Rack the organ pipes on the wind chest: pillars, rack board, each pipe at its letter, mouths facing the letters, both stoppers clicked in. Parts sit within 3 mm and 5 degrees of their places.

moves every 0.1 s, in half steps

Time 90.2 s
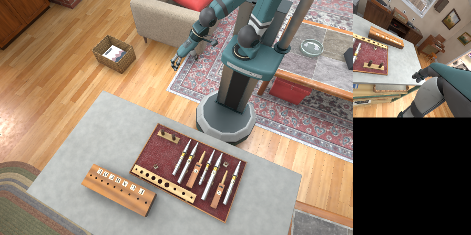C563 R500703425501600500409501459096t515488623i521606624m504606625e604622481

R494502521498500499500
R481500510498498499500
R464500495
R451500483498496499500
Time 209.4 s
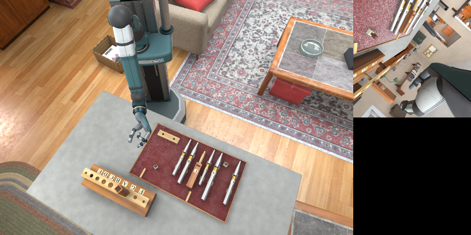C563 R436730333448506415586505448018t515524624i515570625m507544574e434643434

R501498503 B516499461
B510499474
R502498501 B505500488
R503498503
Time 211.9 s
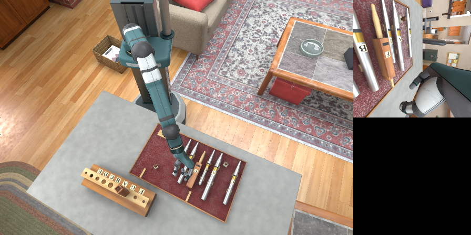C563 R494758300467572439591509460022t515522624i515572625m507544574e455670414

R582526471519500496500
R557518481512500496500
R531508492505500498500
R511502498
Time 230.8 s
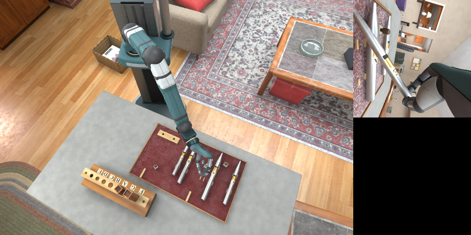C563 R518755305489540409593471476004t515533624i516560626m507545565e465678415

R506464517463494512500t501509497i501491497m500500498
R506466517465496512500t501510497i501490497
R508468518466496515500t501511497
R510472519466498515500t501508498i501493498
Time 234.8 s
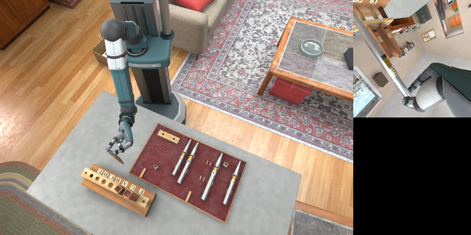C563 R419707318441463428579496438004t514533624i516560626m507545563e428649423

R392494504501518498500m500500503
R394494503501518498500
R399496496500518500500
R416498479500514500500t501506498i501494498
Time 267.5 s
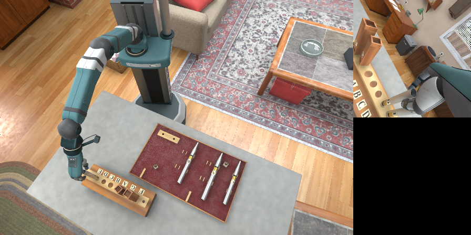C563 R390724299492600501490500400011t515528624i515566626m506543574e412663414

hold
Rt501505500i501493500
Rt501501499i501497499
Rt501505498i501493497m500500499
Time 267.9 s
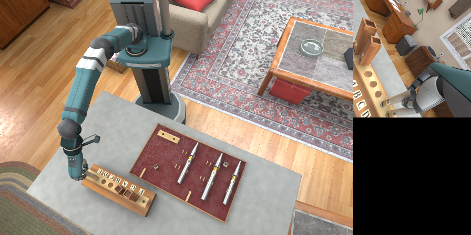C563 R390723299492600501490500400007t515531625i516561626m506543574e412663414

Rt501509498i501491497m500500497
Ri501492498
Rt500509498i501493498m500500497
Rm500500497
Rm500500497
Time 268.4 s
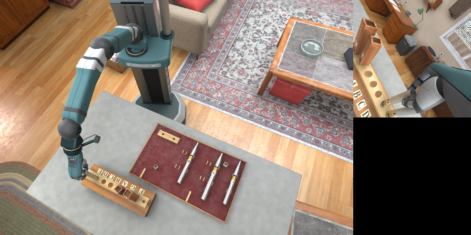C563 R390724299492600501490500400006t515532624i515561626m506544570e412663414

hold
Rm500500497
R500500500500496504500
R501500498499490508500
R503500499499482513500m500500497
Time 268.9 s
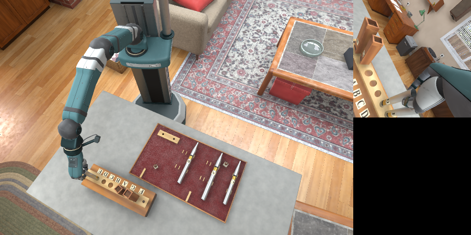C563 R390724299489599500494500400006t515532624i515561626m507544566e412663414

R504500501500478517500
R504500501499474519500
R504500501499474521500t501507498m500501498
R504500501498472523500
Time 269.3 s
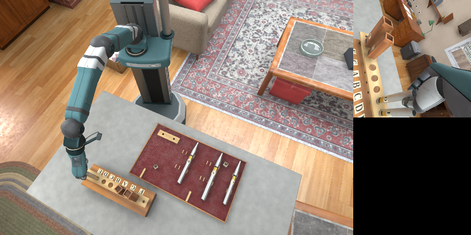C563 R390724299476597497512500401006t515532624i515561626m507544564e413661415

R503500503496472522500
R503502503493474523500
R505502504493474523500
R505502504493476523500
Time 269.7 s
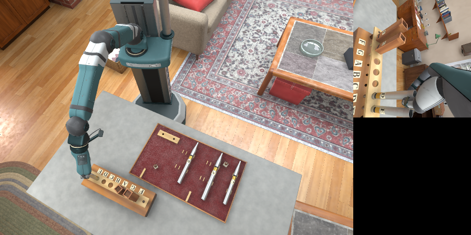C563 R391724299462592488529499404006t515532624i515561625m507545563e415657418

R503502503491476524500
R502502505488476525500
R504502506488478525500
R504502506486480525500
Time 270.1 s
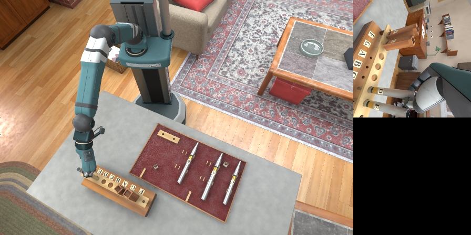C563 R391724299449582474545500411006t515532624i515561625m507545563e416653421

R503504503484482524500
R501504503485484522500
R501504503488486521500
R501502503490490515500
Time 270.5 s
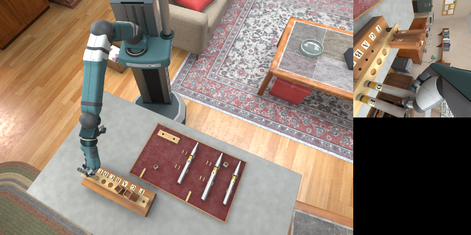C563 R391724299440567458557500418006t515532624i516560625m507545563e417650423

R499502502492494510500
hold
R499500502499498502500
hold
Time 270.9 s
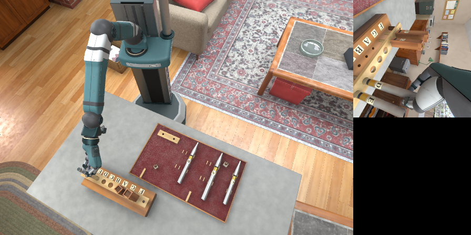C563 R391724299438563454560500420005t515532624i516560625m507545563e417649424

R500500500500500500500
hold
R498500499504502495500t500508498
R498498499505506491500
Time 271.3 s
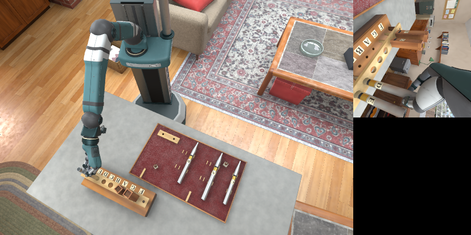C563 R391724299438565455559500419004t516533624i516559625m507545563e417649424

R499498497509508486500
R499496497510510485500
R497496497511510483500
R497498497510512485500
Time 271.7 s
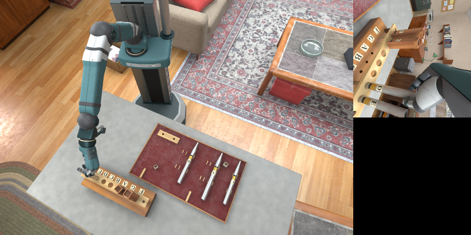C563 R391724299444575465553500415006t515533624i515561625m507545563e417651423

R499498497509508488500
R500498500505506491500
hold
R500500500501502498500
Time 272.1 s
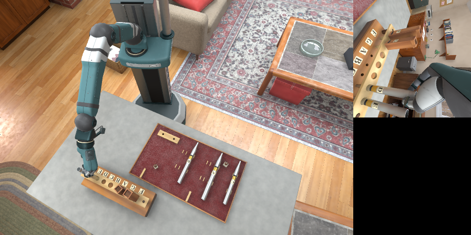C563 R391724299446579469549500413006t515532624i515561625m507545563e416652421

hold
hold
R502500501499498504500
R501500503497494507500
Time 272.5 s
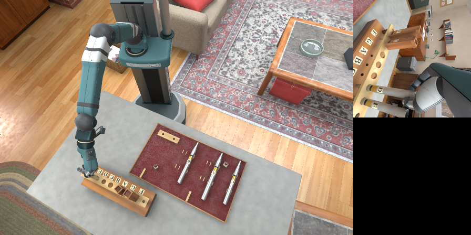C563 R391724299446578468550500414006t515532624i515561625m507545563e416652422

R501500503495492509500
R501500503494492511500
R499502502495494509500
R500500500495496507500
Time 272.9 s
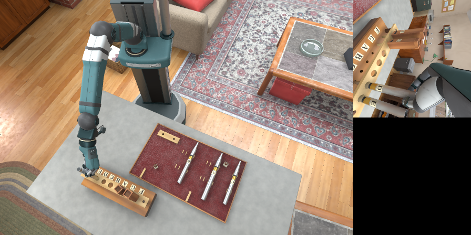C563 R391724299442573463554500416006t515532624i515561625m507545563e417651423

R500500500
R500500500499498502500
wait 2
Rt500506498i501494498
Rt500502500i500498500
Rt500499500i500501500
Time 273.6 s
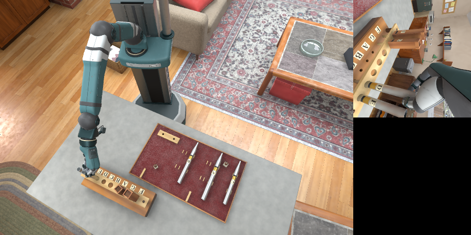C563 R391724299442571462555500417007t515531625i515562626m507545563e417650423

Rt500497500i500503500
hold
hold
Rm500499503
Rm500500504
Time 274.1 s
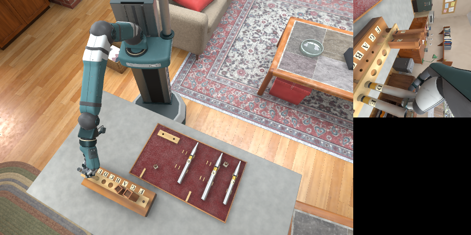C563 R391724299442571462555500417011t515529624i515564626m507545563e417650423

Rm500499508
hold
Rm499501504
R502498501m499500502
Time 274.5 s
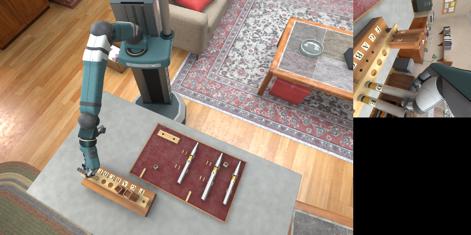C563 R391724299442571462555500417010t515529624i515565626m507544570e417650423

R511488506m500500502
R520476516500498500500m500500502
R529466530500496500500m500500502
R534464545500496500500m500500502
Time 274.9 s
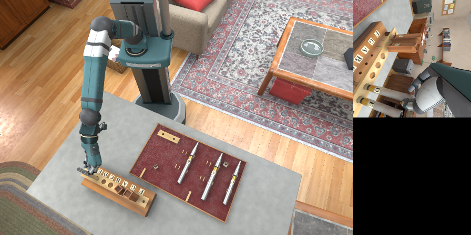C563 R395720303442571460557500418010t515529624i515565626m506544573e419646427

R529476571
R520490593500498500500
R515498596
R513500584
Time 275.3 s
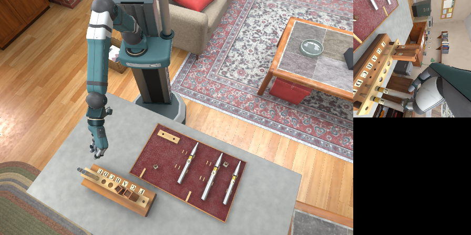C563 R400716320443571459558500419010t515529624i515565626m506544574e421635441

R508502563
R504502544
R500502522
hold
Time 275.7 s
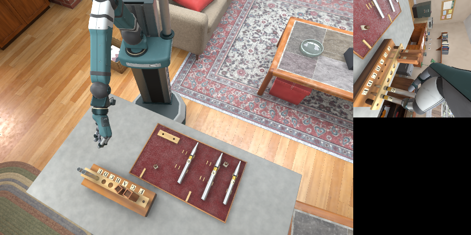C563 R402716330443571459558500419010t515529624i515565626m506544574e422631448

R498500499
hold
hold
hold
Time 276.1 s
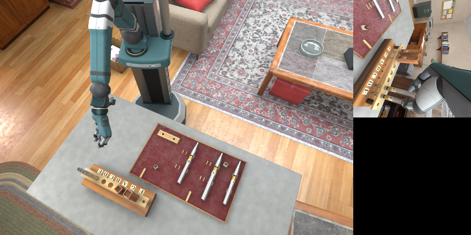C563 R402716330443571459558500419010t515529624i515565626m506544574e422631448

B499500503
B496500511
B491500524
R503498503 B485500537
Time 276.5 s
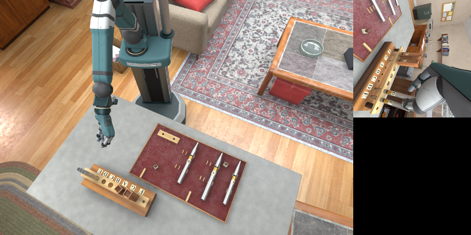C563 R405717330444571458560500420010t515529624i515565626m506544574e424631450

R503498503 B481499549
B477499560
R502500501 B474498567
B471498573
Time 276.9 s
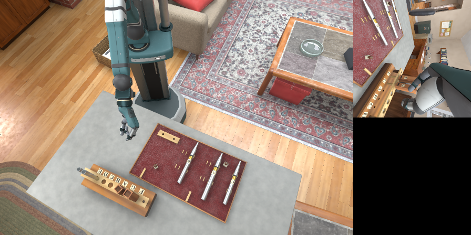C563 R436717339452571449573500432010t515529624i515565626m506544574e433631459

B470498577
B469498578
B469498579
B470498577
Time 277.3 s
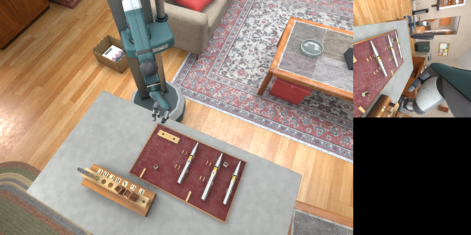C563 R471716358465571439587500450010t515529624i515565626m506544574e441631474

B472498572
B475498565
B478498556
R501500498 B482499545
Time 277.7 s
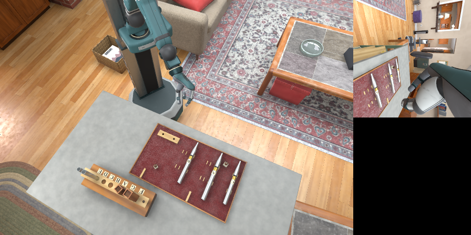C563 R498716380478571434595500468010t515529624i515565626m506544574e446631488

B486499532
R500502496 B490499523
B496499512
R498500499 B505499508
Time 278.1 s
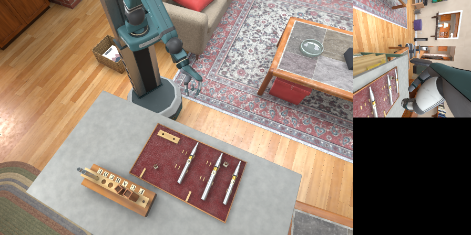C563 R506716389482571432597500474010t515529624i515565626m506544574e447631493

B517499513
B530500523
R505502498 B542501533
B551501541
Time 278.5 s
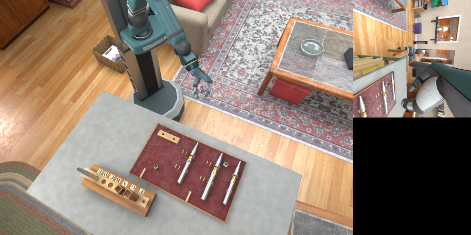C563 R521716385486571431598500480010t515529624i515565626m506544574e456631486

R503502499 B558502546
B564502550
B567503551
R502500501 B566503551
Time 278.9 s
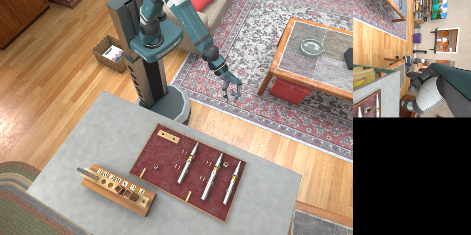C563 R552716381494571430600500491010t515529624i515565626m506544574e479631471

B562503549
B556502543
B549502537
B539501530
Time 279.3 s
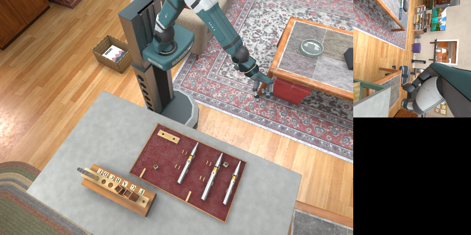C563 R588716380503571430600500505010t515529624i515565626m506544574e502631461

B526501521
B513501511
R496496500 B504501500
B501500490
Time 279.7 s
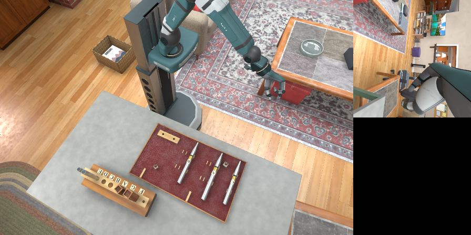C563 R602716382507571430599500510010t515529624i515565626m506544574e509631458

B501500481
B501500473
R498500499 B502500464
R496500499 B503500457
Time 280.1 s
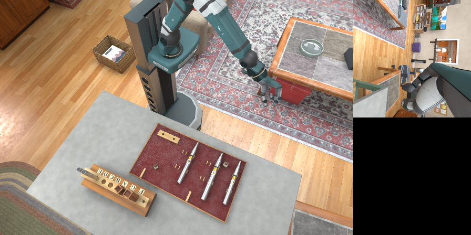C563 R594716372502571430600500503010t515529624i515565626m506544574e507631455

B503500450
B503500444
B504500438
R498498499 B505500432
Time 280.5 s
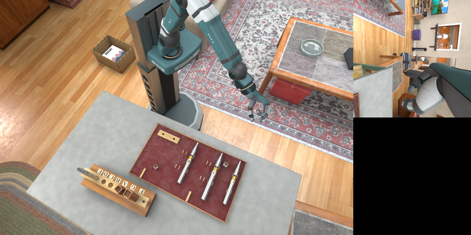C563 R574716352491571430599500487010t515529624i515565626m506544574e502631448

R499500497 B505500427
B505500423
B505500420
R498500499500500500500 B505500418
